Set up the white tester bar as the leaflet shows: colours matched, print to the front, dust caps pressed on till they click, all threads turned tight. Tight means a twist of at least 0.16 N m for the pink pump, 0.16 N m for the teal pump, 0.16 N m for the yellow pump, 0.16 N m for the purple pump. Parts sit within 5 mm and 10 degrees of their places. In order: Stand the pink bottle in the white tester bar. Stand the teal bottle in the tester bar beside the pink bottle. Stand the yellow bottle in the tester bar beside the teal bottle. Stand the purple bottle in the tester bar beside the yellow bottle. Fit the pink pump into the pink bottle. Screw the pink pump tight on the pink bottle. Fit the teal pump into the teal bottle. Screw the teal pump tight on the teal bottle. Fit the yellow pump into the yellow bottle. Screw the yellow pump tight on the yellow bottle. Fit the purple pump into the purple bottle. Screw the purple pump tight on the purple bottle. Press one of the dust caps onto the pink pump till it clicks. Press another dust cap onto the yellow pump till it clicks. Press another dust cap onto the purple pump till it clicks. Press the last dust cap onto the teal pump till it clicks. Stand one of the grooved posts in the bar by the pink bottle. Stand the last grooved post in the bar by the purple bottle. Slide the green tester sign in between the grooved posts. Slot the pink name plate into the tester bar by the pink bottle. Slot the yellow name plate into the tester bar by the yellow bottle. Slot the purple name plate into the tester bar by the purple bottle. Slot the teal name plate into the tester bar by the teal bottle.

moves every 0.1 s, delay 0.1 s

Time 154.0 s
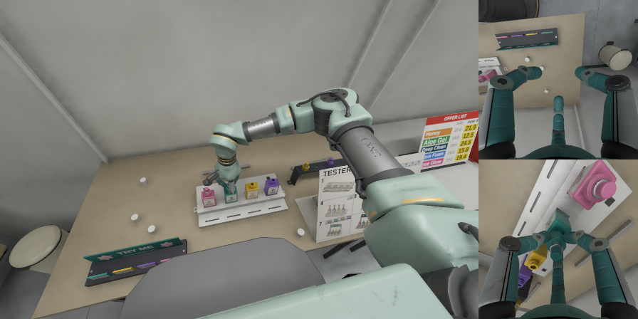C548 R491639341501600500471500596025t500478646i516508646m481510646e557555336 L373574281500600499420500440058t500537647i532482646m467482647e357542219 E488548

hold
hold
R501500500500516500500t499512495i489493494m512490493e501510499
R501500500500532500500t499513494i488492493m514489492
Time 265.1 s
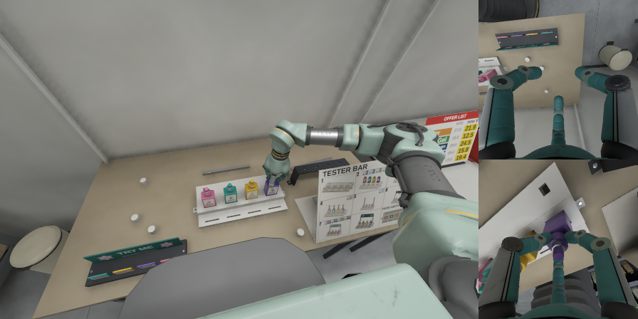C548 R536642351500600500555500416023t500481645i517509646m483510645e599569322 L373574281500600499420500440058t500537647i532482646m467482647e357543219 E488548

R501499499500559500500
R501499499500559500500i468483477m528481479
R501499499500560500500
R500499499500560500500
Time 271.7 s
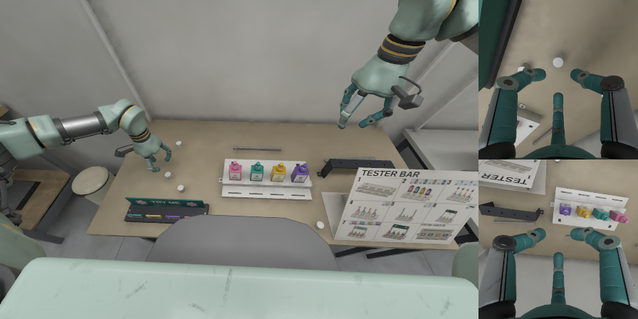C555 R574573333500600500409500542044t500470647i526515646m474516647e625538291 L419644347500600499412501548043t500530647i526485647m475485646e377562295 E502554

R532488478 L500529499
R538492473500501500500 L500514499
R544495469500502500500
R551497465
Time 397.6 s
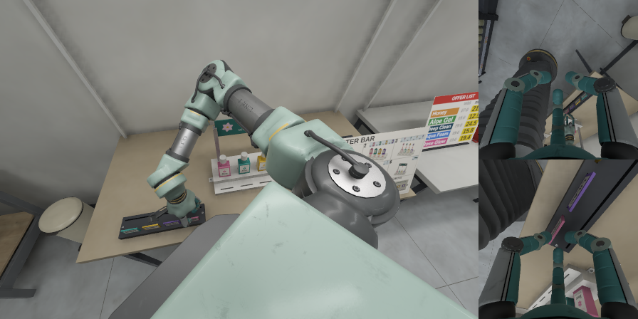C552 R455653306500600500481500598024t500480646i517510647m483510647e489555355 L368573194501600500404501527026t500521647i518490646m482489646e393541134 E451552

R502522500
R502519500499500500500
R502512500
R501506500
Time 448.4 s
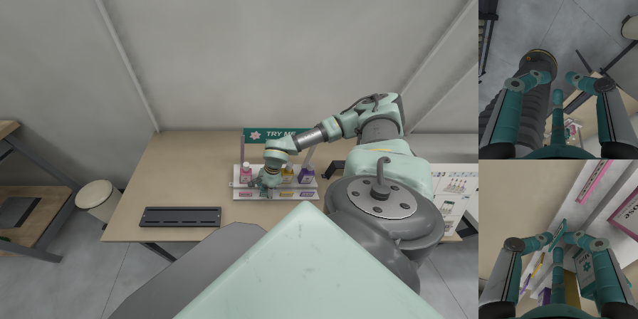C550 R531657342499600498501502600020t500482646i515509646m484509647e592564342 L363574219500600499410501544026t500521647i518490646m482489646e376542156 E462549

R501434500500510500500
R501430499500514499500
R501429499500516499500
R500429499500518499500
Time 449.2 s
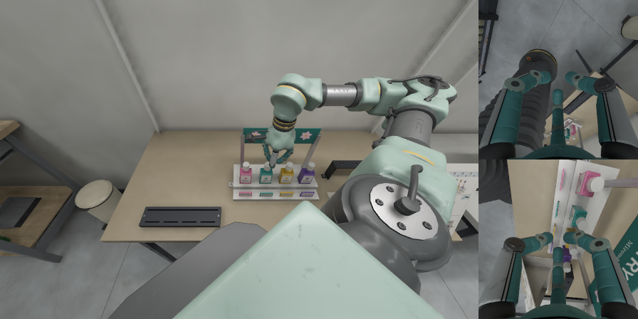C550 R530607342499600499538501593020t500482646i515509646m484509647e601551336 L363574219500600499410501544026t500521647i518490646m482489646e376542156 E462549

R500430499500520499500
R500436500500518500500
R502445502500515499500
R504457506500512499500
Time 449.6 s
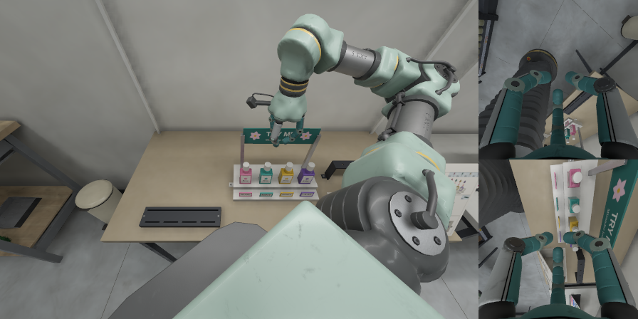C550 R531582342499600500559501581020t500482646i515509646m484509647e599545338 L363575219500600499410501544026t500521647i518490646m482489646e376542156 E462549

R507468511500510499500
R511478516500508500500
R515484522500508500500
R520491530500508500500
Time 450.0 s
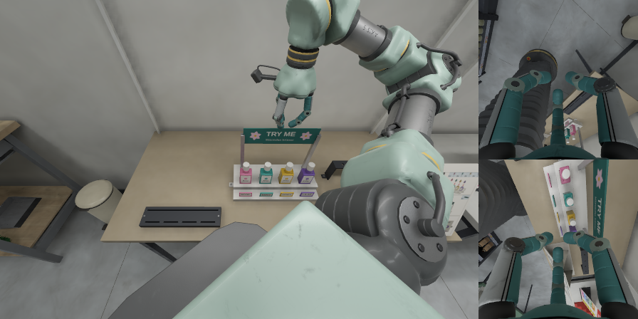C550 R533571347499600500569500573020t500482646i515509646m484509647e597541339 L363575219500600499410501544026t500521647i518490646m482489646e376542156 E462549

R522496535500509499500
R522501533501508499500
R518505527501506499500
R511511516501504500500
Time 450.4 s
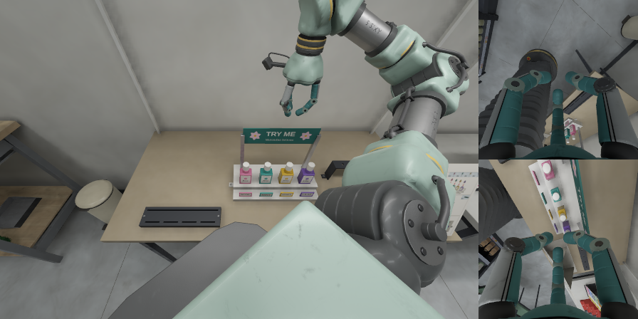C550 R541570359500600500576500565020t500482646i515509646m484509647e599541337 L363574219500600499410501544026t500521647i518490646m482489646e376542156 E462549

R505514506
R501511500500502500500
hold
hold
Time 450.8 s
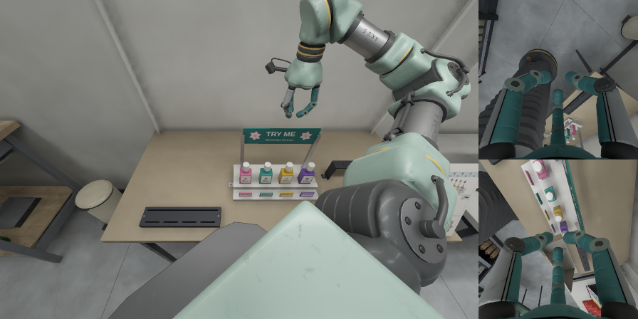C550 R542575362500600500578500563020t500482646i515509646m484509647e601543335 L363574219500600499410501544026t500521647i518490646m482489646e376542155 E462549

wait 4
R502498498
hold
hold
hold
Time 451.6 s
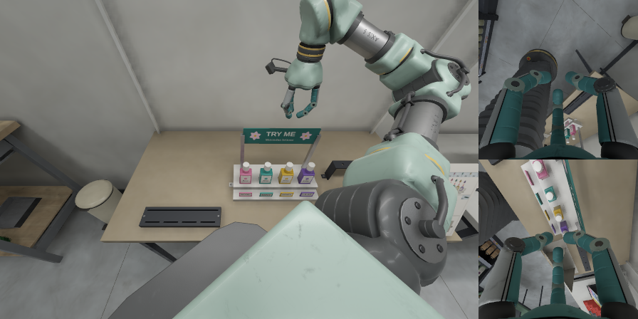C550 R543575362500600500578500562020t500482646i515509646m484509647e601544335 L363574219500600499410501544026t500521647i518490646m482489646e376542156 E462549

hold
hold
hold
hold
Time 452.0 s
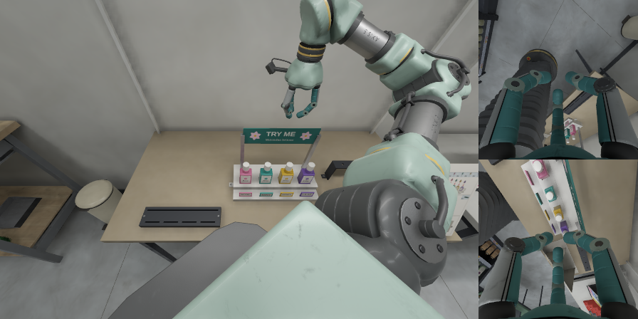C550 R543575362500600500578500562020t500482646i515509646m484509647e601544335 L363574219500600499410501544026t500521647i518490646m482489646e376542156 E462549

hold
hold
hold
hold
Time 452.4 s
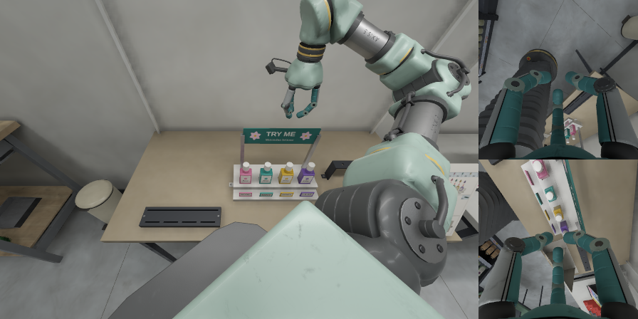C550 R543575362500600500579500562020t500482646i515509646m484509647e601544335 L363574219500600499410501544026t500521647i518490646m482489646e376542156 E462549

done
